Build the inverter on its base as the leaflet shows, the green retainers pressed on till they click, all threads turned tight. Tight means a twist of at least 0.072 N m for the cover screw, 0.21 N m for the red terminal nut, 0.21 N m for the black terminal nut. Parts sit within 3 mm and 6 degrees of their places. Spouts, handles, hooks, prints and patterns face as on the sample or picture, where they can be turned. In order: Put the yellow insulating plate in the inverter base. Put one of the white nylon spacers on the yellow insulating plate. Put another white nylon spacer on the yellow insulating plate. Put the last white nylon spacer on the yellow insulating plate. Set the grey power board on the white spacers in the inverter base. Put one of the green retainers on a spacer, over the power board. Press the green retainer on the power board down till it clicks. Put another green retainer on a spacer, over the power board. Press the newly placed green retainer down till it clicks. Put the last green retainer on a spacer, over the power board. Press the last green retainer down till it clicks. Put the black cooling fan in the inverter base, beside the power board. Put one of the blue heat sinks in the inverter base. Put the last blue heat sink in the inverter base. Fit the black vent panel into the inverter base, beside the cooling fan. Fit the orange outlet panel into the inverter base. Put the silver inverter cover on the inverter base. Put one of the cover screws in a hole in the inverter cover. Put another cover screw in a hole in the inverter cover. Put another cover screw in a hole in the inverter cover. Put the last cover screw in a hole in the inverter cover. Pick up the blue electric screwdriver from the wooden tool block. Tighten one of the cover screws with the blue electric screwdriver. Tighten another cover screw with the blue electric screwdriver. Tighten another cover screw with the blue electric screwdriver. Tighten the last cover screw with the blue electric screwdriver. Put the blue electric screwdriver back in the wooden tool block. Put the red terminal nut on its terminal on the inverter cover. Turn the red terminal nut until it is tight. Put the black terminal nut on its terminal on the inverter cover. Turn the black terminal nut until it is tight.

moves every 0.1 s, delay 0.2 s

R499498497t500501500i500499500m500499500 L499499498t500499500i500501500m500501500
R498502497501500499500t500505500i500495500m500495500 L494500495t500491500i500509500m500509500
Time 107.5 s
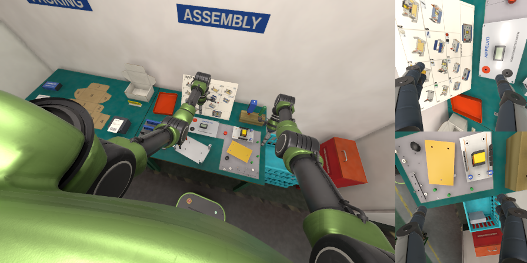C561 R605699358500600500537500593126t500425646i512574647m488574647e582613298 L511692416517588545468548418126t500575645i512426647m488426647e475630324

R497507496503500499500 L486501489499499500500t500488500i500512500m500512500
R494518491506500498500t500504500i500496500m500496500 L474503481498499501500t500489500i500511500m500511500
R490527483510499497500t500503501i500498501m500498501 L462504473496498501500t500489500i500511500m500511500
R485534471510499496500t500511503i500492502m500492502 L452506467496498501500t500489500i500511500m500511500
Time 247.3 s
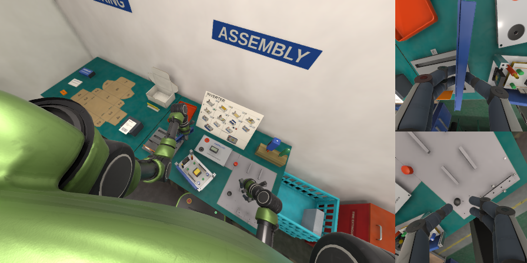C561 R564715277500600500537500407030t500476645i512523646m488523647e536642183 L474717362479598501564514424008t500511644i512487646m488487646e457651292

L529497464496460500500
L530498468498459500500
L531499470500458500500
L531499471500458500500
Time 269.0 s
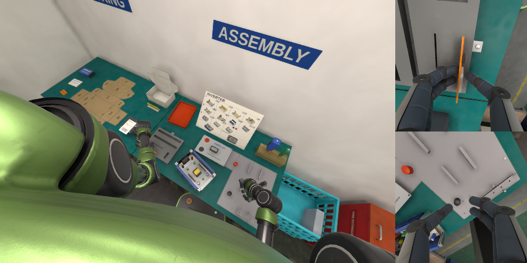C561 R564715277500600500537500407030t500476645i512523646m488523647e536642183 L413740351504600507449508414013t500515645i512485646m488486647e446652286

Lt500495500i500504500m500505500
Lt500501500i500502500m500500499
Lt500491495i500507497m500508496
Lt500481490i500514494m500515493
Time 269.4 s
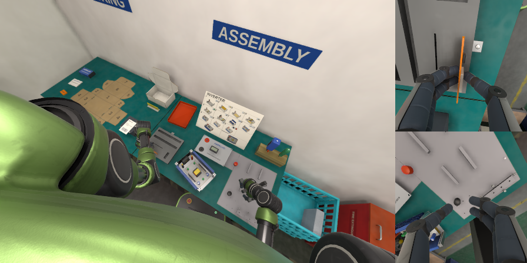C561 R564715277500600500537500407030t500476645i512523646m488523647e536642183 L413740351504600507449508414006t500511646i512489647m488489647e446652286

Lt500474485i500519490m500520490
Lt500476486
Lt500477487
Lm500520490
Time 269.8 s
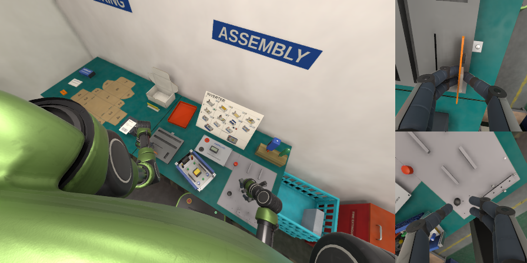C561 R564715277500600500537500407030t500476645i512523646m488523647e536642183 L413740351504600507449508414003t500509644i512490646m488490646e446652286

hold
hold
L500489499
L501478499
L501468499
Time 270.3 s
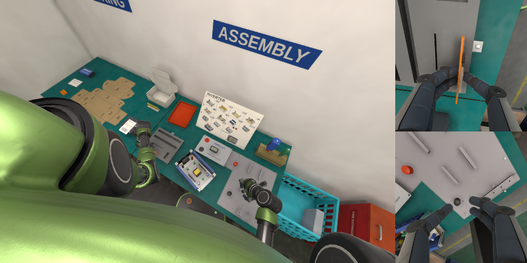C561 R564715277500600500537500407030t500476645i512523646m488523647e536642183 L413740351504600507449508414002t500509644i512490646m488490646e446652286

L505464497500498500500
L517466489500494500500
L532472483501489500500
L544476485507485500500
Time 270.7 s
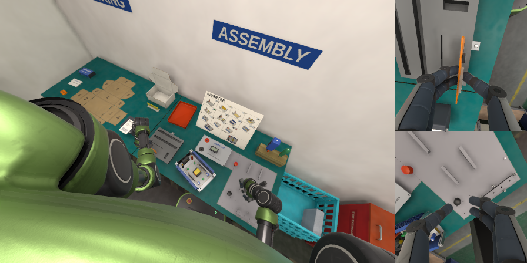C561 R564715277500600500537500407030t500476645i512523646m488523647e536642183 L413730351504600507450508414002t500509644i512490646m488490646e447653283

L552477491513483501500
L558477496517481500500
L562477497519479497500
L565480492516477494500
